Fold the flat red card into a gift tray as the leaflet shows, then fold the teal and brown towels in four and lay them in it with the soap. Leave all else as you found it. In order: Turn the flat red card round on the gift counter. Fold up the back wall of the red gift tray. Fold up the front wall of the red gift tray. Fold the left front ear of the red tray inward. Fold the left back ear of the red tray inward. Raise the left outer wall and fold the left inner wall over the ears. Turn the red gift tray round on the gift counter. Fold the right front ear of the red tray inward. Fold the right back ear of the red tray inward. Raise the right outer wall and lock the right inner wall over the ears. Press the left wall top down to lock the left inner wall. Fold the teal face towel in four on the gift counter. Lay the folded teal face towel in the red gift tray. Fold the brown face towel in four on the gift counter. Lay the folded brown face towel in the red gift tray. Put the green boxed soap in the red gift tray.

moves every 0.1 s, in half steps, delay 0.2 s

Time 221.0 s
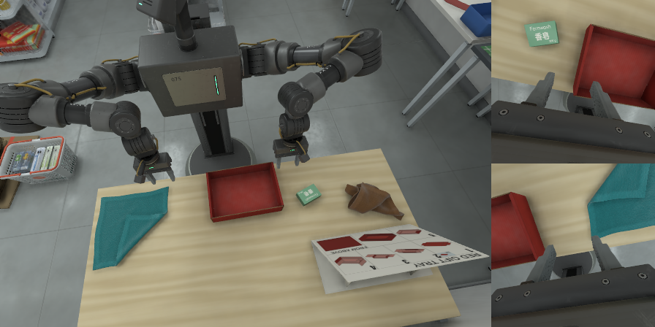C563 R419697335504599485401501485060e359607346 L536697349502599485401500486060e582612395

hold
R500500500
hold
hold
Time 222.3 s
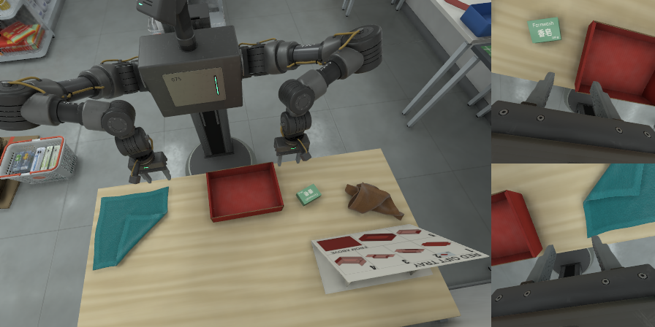C563 R418696335503599487401501484060e358607347 L537696350503599486401500485060e582612397

B500500537
L501500502 B500500545
B500500551
L502500503 B500500556
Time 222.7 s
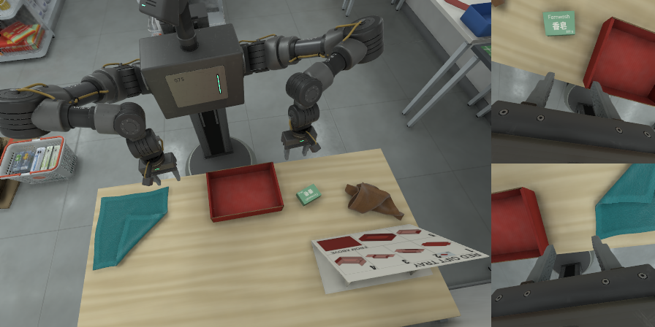C563 R428696333505599487403501476060e367607340 L546696359504599487403500476060e586612409

B500500562
R503500500 B500500566
B500500572
B500500576
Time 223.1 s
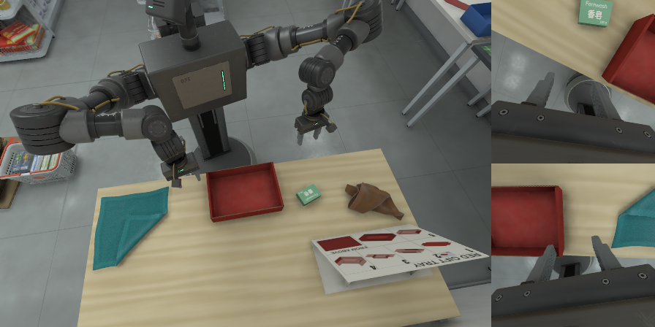C563 R448696332507599488408501460060e387607328 L560696377506599487408500461060e591612433

B500500579
B500500581
R498500501500498500500 B500500582
B500500583
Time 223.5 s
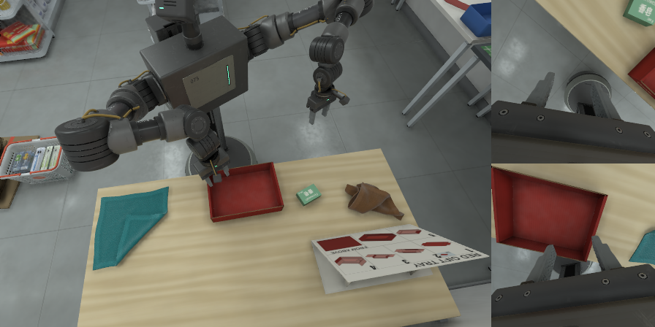C563 R476696335509599490420501440060e416607318 L574696405509599489419500441060e591612466

B500500584
B500500582
B500500581
B500500579
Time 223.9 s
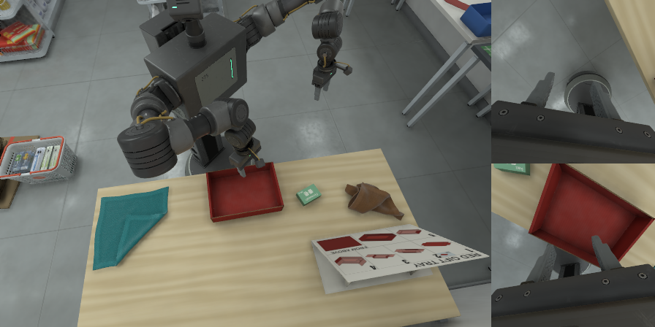C563 R507696348511599493440501420060e459607315 L581696442511599492439500421060e579612511

B500500577
B500500574
B500500571
B500500565
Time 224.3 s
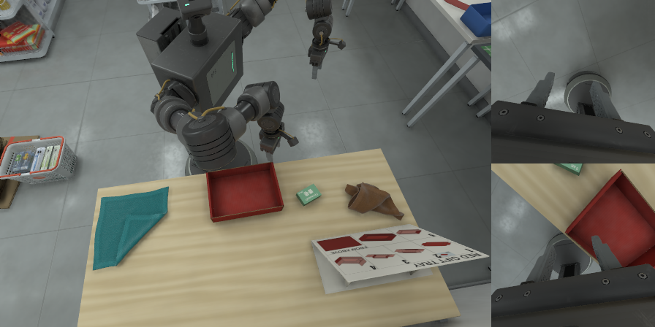C563 R527696363512599496458501409060e483607320 L580696471513599494457500410060e566612534

B500500560
B500500555
B500500549
B500500541
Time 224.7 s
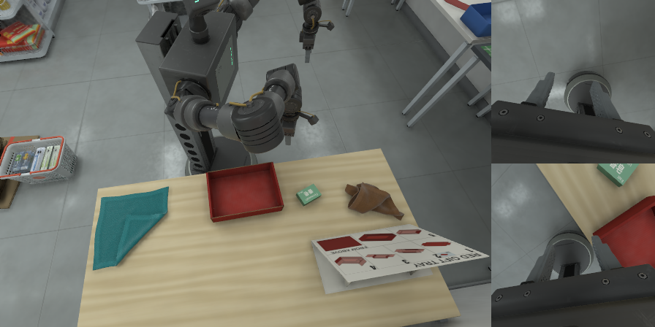C563 R542696381513599498478501403060e508607330 L573696497514599497476500403060e547612556

R499500498 B500500535
L500500497 B500500528
R500500497500502500500 B500500520
R500500497 L500498497 B500500512
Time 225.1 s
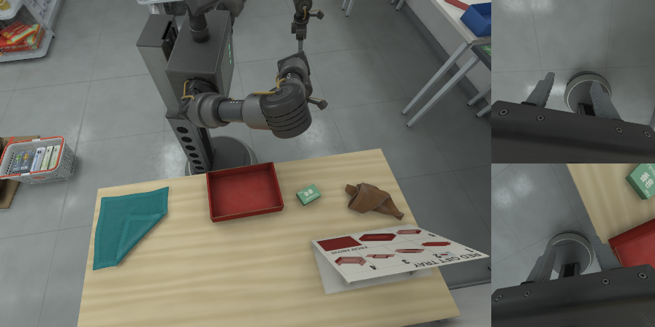C563 R551696395513599500491501400060e524607339 L566696514514599499489500401060e532612569

L500498497
R499500498 B495500500
B485500499
B474500499
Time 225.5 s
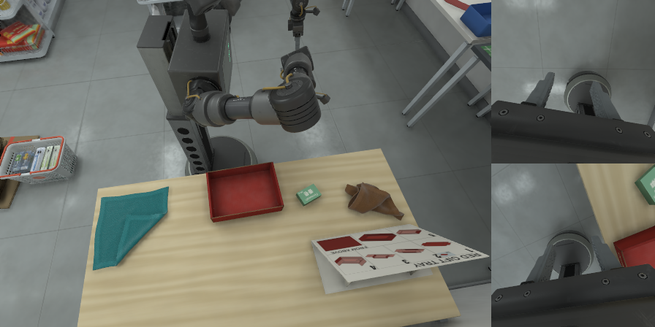C563 R553696399513599500494501400060e528607343 L563696519514599499493500400060e528612572

B464500500
B455500500
L497498500 B447500500
B441500499
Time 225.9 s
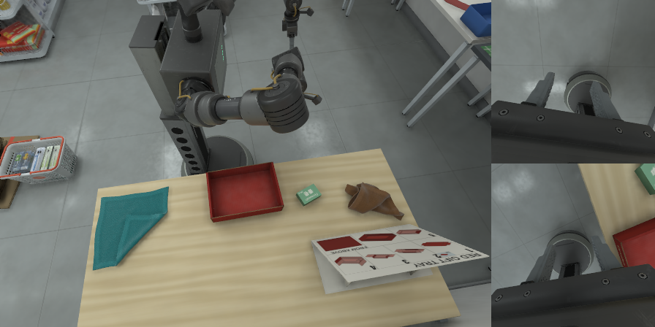C563 R541696399513599500494501400060e513607343 L551696519514599499493500400060e513612573

B437500499
B434500499
B433500499
B433500499
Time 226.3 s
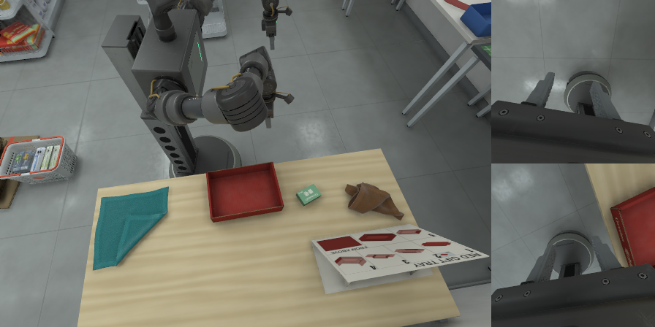C563 R518696401513599500494501400060e493607344 L529696520514599499493500400060e493612574

B436500500
B440500500
B446500499
B453500499
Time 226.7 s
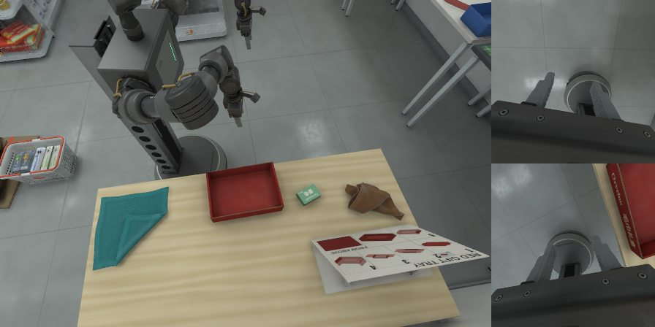C563 R485696403513599500494501400060e457607347 L496696522514599499493500400060e458612576

B462500500
B471500500
R504502499 B481500500
B492500500
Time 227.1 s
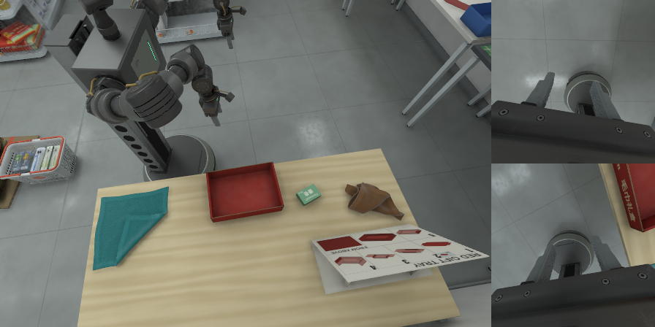C563 R467696404514599500493501400060e443607347 L478696523514599499493500400060e444612577

B498500497
B501500490
B501500482
B500500474
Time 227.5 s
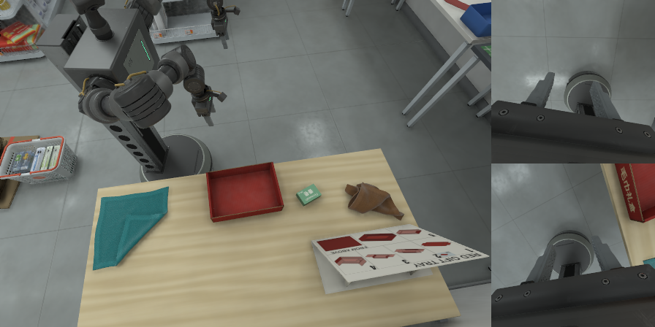C563 R462696404513599500493501400060e437607348 L474696523514599499492500400060e439612577

L498498497500502500500 B500500466
R498500497 B500500460
B500500453
B500500447
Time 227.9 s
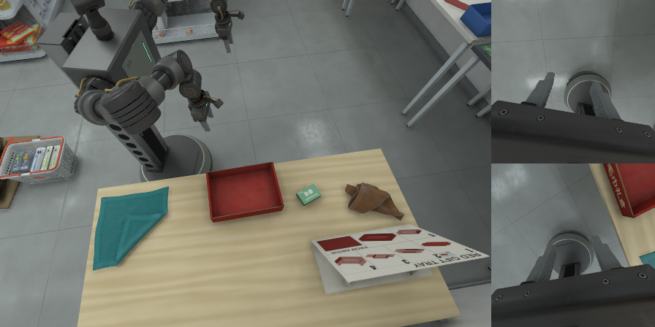C563 R459696396513599499486501401060e429607342 L479696514514599498485500401060e448612571

B500500441
L498498497 B500500437
R497498500 B500500431
B500500426
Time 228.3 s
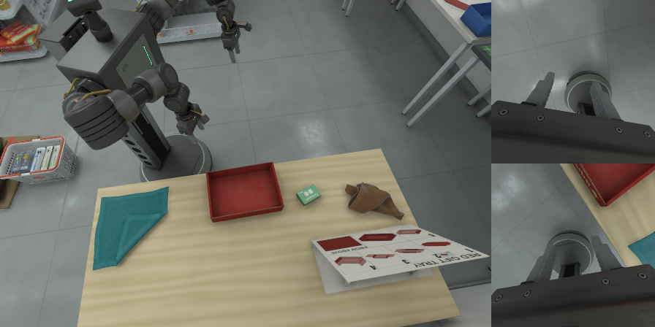C563 R446696378513599497468501405060e404607329 L487696491513599496467500406060e469612549

R499500498 L500500497 B500500424
R499500498 B500500421
B500500419
B500500417
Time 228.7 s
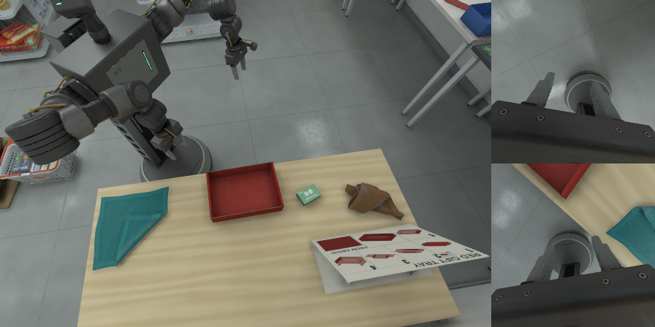C563 R429696362512599495450501413060e382607323 L492696464512599493449500414060e484612528

B500500417
B500500416
B500500419
B500500420
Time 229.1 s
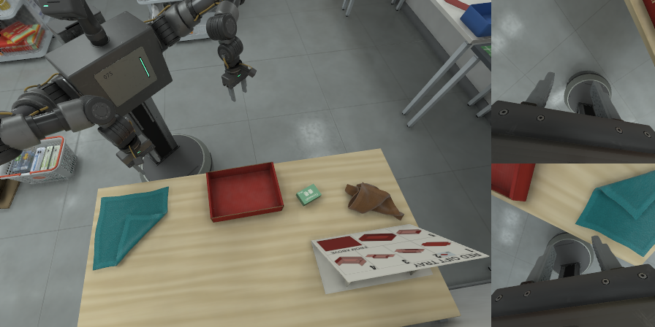C563 R400696345510599491428501431060e339607321 L489696426510599490427500432060e500612485

B500500420
B500500424
B500500429
B500500432
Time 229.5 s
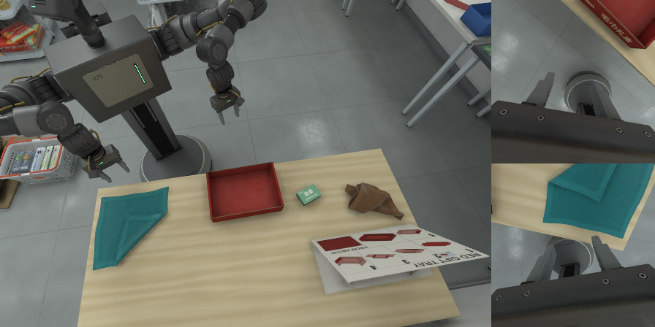C563 R375696339508599489415501447060e315607327 L479696399507599488414500449060e502612459

B500500437
B500500442
L501500502 B500500449
B500500455
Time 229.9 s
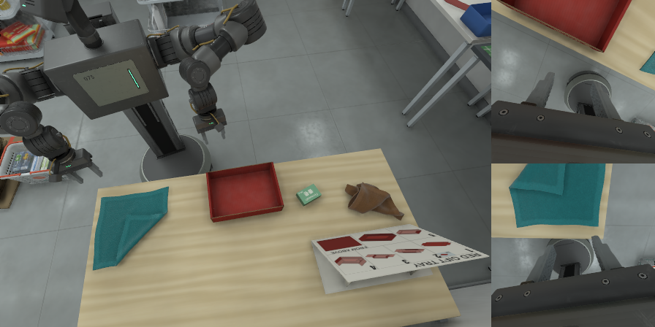C563 R348696337505599488405501468060e284607341 L463696372504599487405500470060e498612422

B500500463
R503500500 B500500470
L501500502 B500500478
B500500484
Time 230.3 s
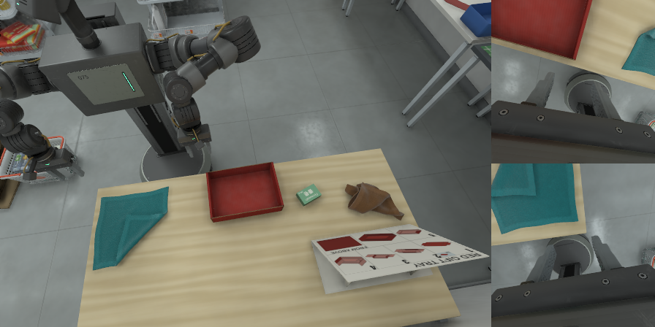C563 R334696339504599487402501480060e273607349 L452696360503599487402500481060e495612409

R503498500 L502500503 B500500492
hold
hold
hold
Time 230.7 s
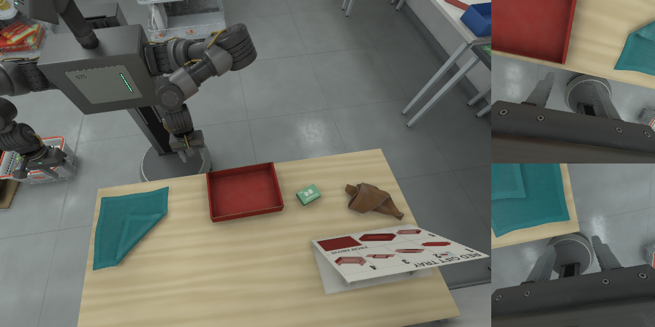C563 R328696340503599487401501485060e268607353 L447696356502599486401500486060e492612402

hold
hold
R500506497500508500497 L493506498500492500497
R504512495502514499500 L486512495501484502500
